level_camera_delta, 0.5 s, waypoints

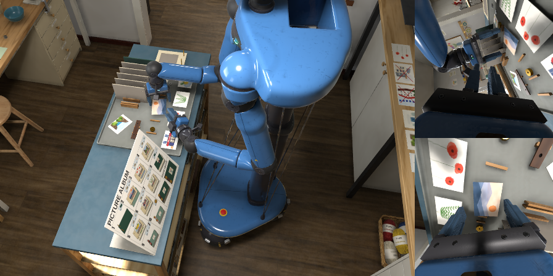R -231 1443 1150, 0 100 0, -97 1 -25, 86. L -166 1360 1010, -50 15 85, -33 88 -35, 22. Base. Camera 1510, 0 84 54, 100 -1 0

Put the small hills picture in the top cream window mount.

R493513481500525501500 L500500500 B500500500
